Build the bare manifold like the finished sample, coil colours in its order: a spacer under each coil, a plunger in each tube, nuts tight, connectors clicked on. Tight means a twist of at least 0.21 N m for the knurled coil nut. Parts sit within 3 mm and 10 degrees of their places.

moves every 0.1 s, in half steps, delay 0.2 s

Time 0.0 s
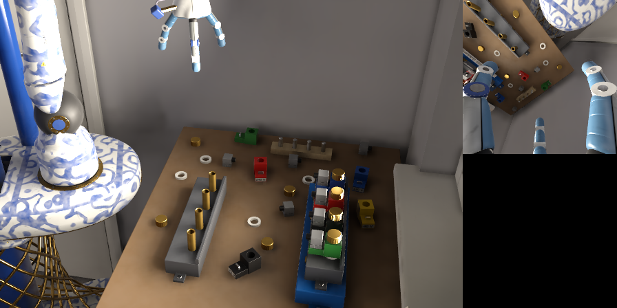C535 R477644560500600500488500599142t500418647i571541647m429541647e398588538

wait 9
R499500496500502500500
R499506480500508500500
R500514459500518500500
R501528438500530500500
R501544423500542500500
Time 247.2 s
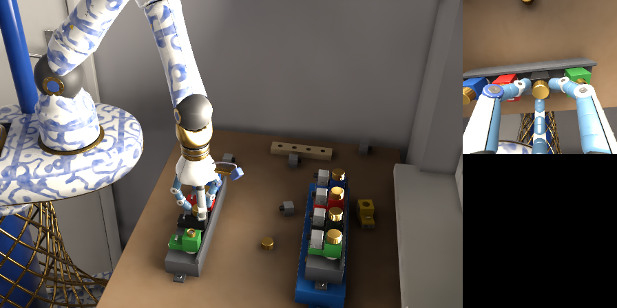C535 R480709495500600500434500425034t500475646i522512646m478512647e450584538

R500498500500390500500
R500500500500392500500
R500500498500392498500
R500500500500388498500
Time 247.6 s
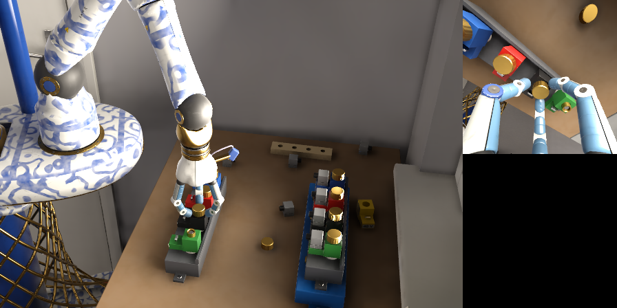C535 R480709495500600500508500400035t500474646i522512646m478512647e446582532

R500498500500390500500
R500498500500390500500
R500500500500392498500
R500500500500388498500
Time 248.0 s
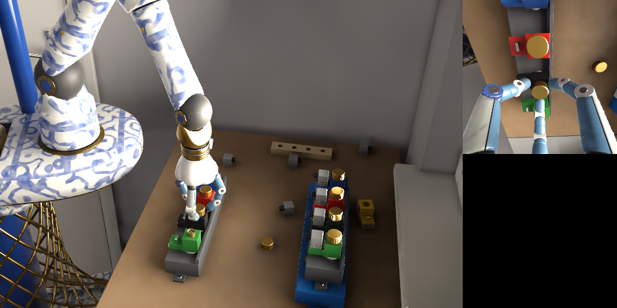C535 R480709495500600500578500438035t500474646i522512646m478512647e443581527

R500500500500388500500
R500498500498390500500
R500500500498392500500
R500500500500392500500
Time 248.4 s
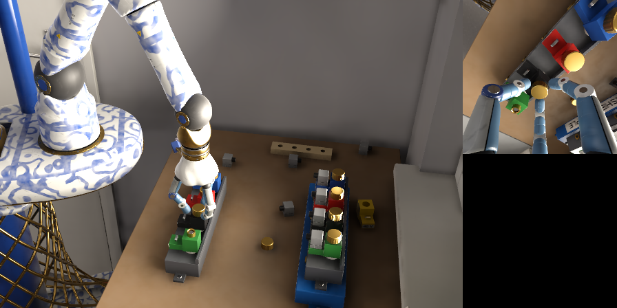C535 R480709495500600501599499515035t500474646i522512646m478512647e439581521

R500500498500390500500
R500500498500390498500
R498500500500390498500
R498498500500390500500
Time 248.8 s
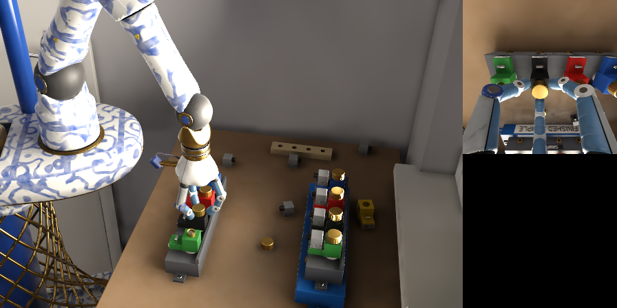C535 R480709494500600500557500582035t500474646i522512646m478512647e436581516

R500498500500390500500
R502500500500388500500
R500500500500390498500
R500500500500392498500
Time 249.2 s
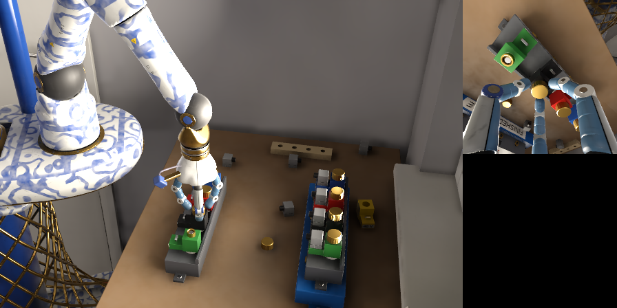C535 R480709494500600501480499598035t500474646i522512646m478512647e433582511

R498500500498390499500
R500500500498390500500e474516457
R500500500500396500500e464526439
R500500498500436500500
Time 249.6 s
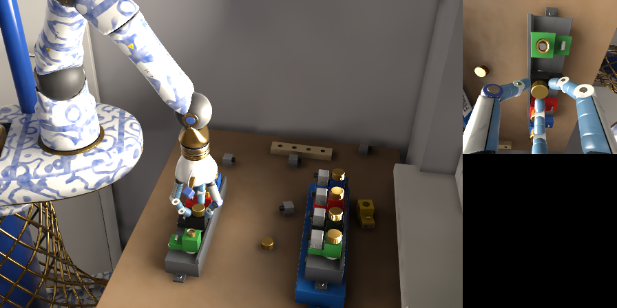C535 R480709495500600500415500552035t500474646i522512646m478512647e429583505

R500500498500478500500e489508480
hold
R500500500
Rt500502500i498499500m502499500
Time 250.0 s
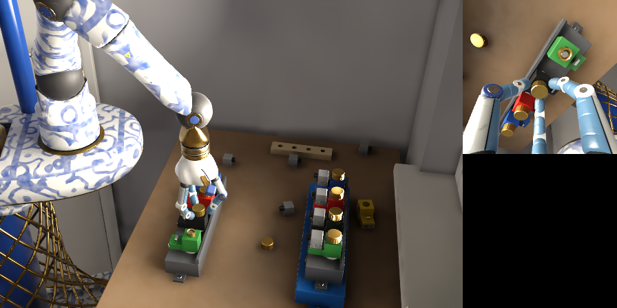C535 R480709495500600500401500516035t500474646i522512646m478512647e424587496

Rt500505500i496498500m504498500
Rm504498500e494504491
Rt500505500i496498500m504498500
Rt500505500i496498500m504498500e493506489
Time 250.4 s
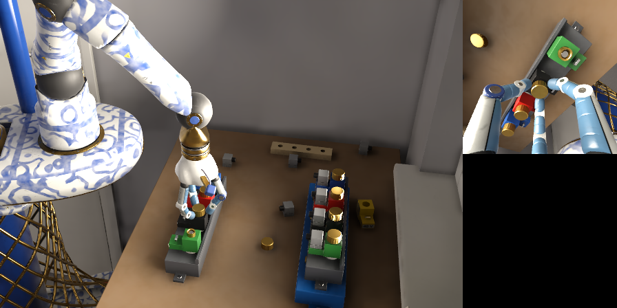C535 R480709495500600500401500516030t500477646i520511646m480511647e424587496

Rt500499500i496498500m501500500
R500500500500508500500t500502499i498499499m503498499
R500500500500544500500t500506497i493496496m508495496
R500500500500584500500t500511495i489494494m513492493
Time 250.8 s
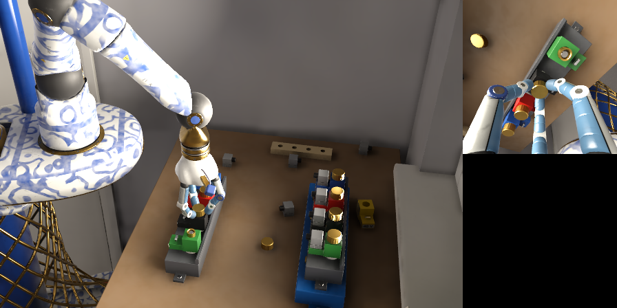C535 R480709495500600500401500517026t500478647i517510647m482511647e423588494

R500500500500606500500t500511496i488494494m513492493
R500498500502610500500t500511496i487494494m514491493
R500498500500610500500m513491493
R500498500500610500500
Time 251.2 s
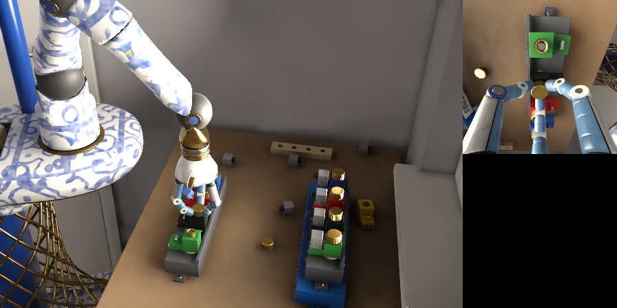C535 R480709495500600501429500571023t500480646i517509646m483511646e426586499

R500498500500608500500m513490493
R500498500500610500500
R500498500500610502500
R500498500502610501500
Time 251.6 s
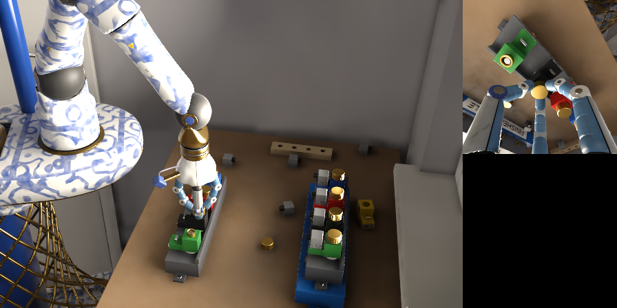C535 R480709494501600500501500600023t500481646i517509646m483511646e429583505

R500498500502608500500
R500498500500610500500
R500498500500610502500
R500498500500610502500
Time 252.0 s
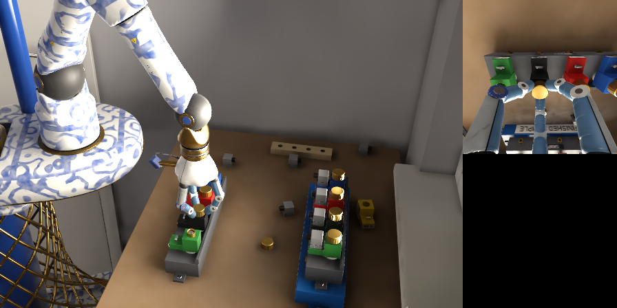C535 R480709495501600501574499567023t500481646i517509646m483511646e433582511

R500498500500610500500
R500498500500608500500
R500498500502608500500
R500498500502610500500i486494493m512489493
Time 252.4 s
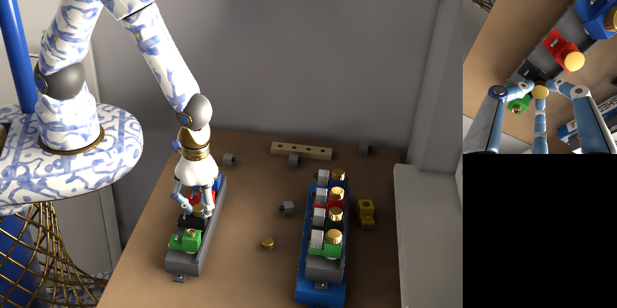C535 R480709495500600500600500493023t500481646i517509646m483510646e437581517

R500498500500608502500
R500498500500608502500
R500498500500612500500
R498498500500610500500
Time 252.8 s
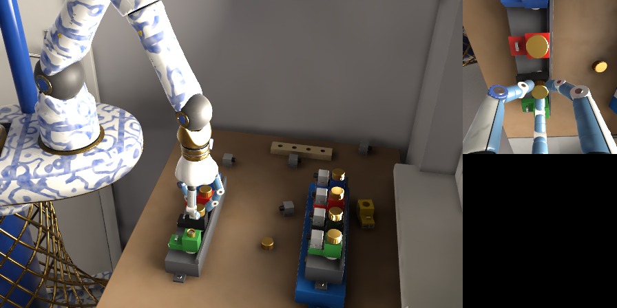C535 R480709494500600501564500423023t500481646i516509646m483510646e440581522

R498498500500608502500
R499498502500608502500
R499498502500610500500e511502520
R499498502500608500500
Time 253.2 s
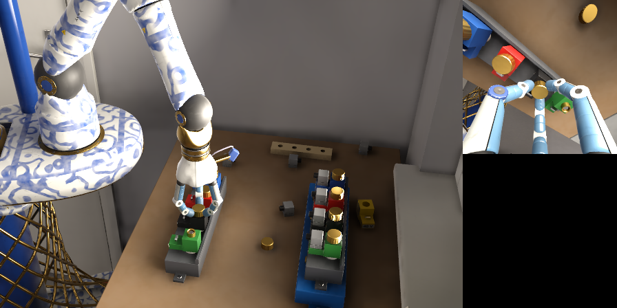C535 R480709494500600501488501401023t500481647i516510646m483510646e444581528

R498498500500610502500
R499498502500610502500
R499500502500610500500
R499500502500608500500
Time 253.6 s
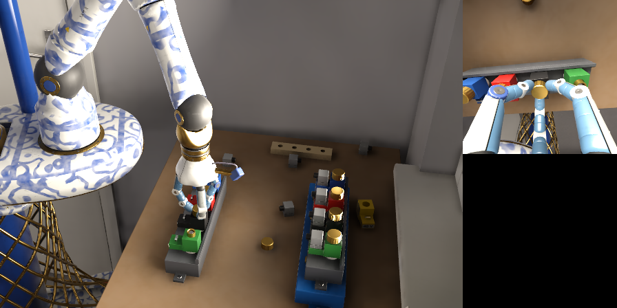C535 R480709494500600500414500449023t500481647i516510646m483510646e448583534

R499498502502608501500
R499500502502610501500
R499500502500610502500
R501500504500610502500
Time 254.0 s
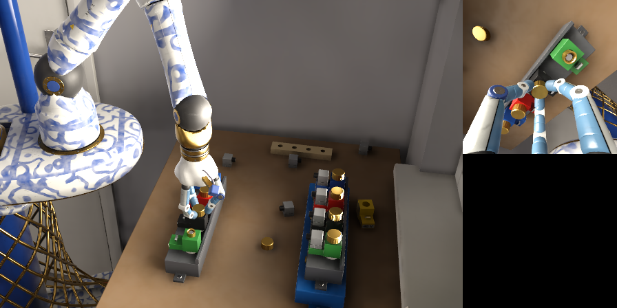C535 R480709494501600501401501516023t500481647i516510646m483510646e451584538

R500500502500610502500
R499500502500602502500e534532551
R500500502500564502500
R500500502500524502500
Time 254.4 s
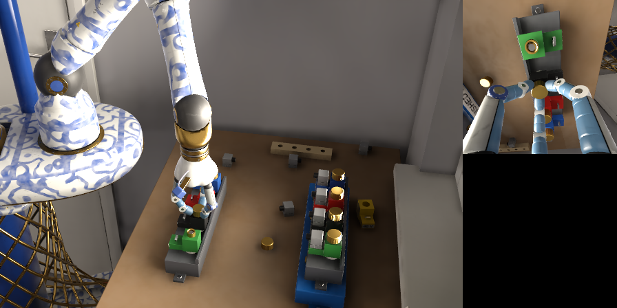C535 R480709494501600500443500582023t500480647i516509646m483509646e455588545

hold
hold
Rt500509495i489496495m511493494
Rt500511495i488495494m512492494
Rt500505498i494497497m506496497e501504506
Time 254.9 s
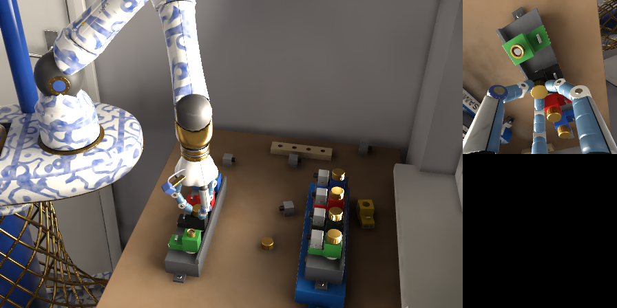C535 R480709494500600500460500592023t500480647i516509646m483509646e459591551

Rt500500501i500499500m500499500e504508509
Rt500499500i501500500m499500500e507508511
Rt500499500i501501500m499501500e509508510
R500500502500476498500t500499500i501502500m498501500
R500500500500432498500t500498500i502502500m498501500
